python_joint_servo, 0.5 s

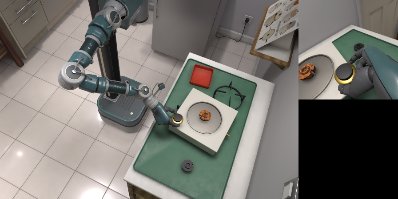R joints 40 89 -69 118 5 -39 154, 527 -367 129, 63 43 -65, 56 -83 0, 34, tips 14 13 124, 14 79 125, 6 45 63, -10 42 56, -22 42 51. Torso joints 721. Base. Camera 610 -937 1216, -20 48 -85, 90 43 3
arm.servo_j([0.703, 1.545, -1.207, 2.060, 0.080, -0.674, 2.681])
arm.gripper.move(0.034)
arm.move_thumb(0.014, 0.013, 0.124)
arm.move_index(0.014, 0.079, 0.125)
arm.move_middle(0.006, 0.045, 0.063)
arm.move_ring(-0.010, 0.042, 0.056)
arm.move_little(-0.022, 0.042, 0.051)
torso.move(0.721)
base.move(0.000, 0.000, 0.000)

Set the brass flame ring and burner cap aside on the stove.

arm.servo_j([0.653, 1.577, -1.246, 2.015, -0.047, -0.554, 2.758])
arm.gripper.move(0.019)
arm.move_thumb(0.016, 0.034, 0.121)
arm.move_index(0.016, 0.060, 0.122)
arm.move_middle(0.006, 0.044, 0.063)
arm.move_ring(-0.010, 0.043, 0.056)
arm.move_little(-0.021, 0.041, 0.051)
